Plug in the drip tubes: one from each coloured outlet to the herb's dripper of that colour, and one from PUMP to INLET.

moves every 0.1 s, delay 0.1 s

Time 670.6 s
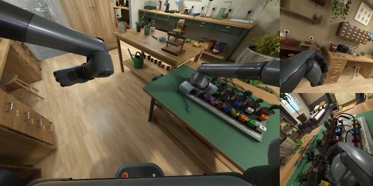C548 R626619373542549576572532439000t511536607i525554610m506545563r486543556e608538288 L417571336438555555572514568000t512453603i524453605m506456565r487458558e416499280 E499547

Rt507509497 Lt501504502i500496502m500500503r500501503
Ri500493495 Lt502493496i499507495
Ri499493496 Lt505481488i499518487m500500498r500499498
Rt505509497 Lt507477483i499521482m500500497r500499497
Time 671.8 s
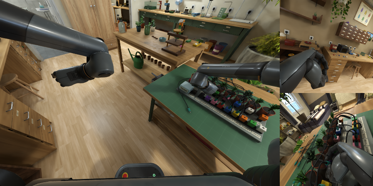C548 R626619374542549576572533439000t508538605i524551608m506545564r486542557e609538288 L417571336438555555572514568000t514457605i524450606m506456568r487459561e416499280 E499547

R505513496 L502500501t506478483i499519483m500500497r500499498
R505516495 L503500502t505487491i499511491r500499497
R505518495 Lt500515509i501485511r500500499
R505520496 Li501484511m500501503r500501503
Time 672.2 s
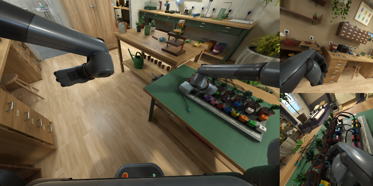C548 R626619374542548577572533440000t507538605i524550607m506545564r486542557e609539289 L417571336438555555572514568000t513449600i524458601m506455566r487458558e417499281 E499547

Lt500514507m500501506r500501505
Lt501502500i500498500m500501503r500500502
L504500503t503490494i500509494m500500499r500499499
Lt506479486i499519486m500500497
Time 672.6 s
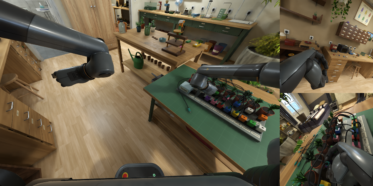C548 R626620374542548577572534440000t508537605i524550607m506545564r486542557e609539289 L417571336438555555572513568000t513457605i524450605m506456569r487458561e417499281 E499547

R505517496 Lt507478483i499519483m500500497r500500497
R505511497 Lt505485489i499513489m500500497r500499497
R504506498 Lt500513508i501487510m500500497
R504505498 Lt500514509i501485511m500500501r500501502
